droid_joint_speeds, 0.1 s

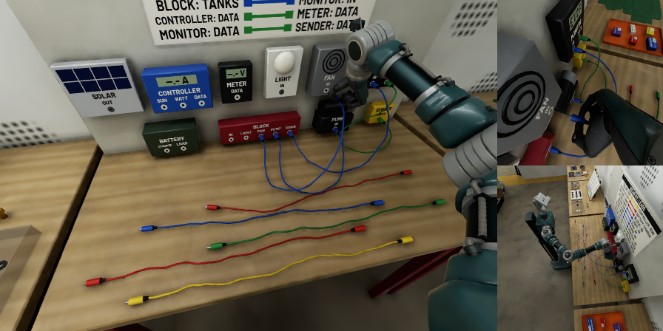R joints 89 54 -73 67 63 -87 115, 686 -418 182, 46 35 -81, -2 -91 -41, 2, tips 18 34 106, 19 57 108, 6 46 62, -10 44 55, -22 42 50. Torso joints 658. Base. Head -12 45. Camera 132 -23 522, 69 -14 -71, -21 -98 0

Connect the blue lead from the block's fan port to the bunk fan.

[0.04, -0.27, -0.01, -0.44, -0.10, 0.06, -0.09, 1.00, 0.000, 0.000, 0.000, 0.000, 0.000, 0.000, 0.000, -0.010, 0.011, 0.000, 0.000, 0.000, -0.004, 0.000, 0.011, 0.000, 0.000, 0.000, 0.00, 0.00, 0.00]
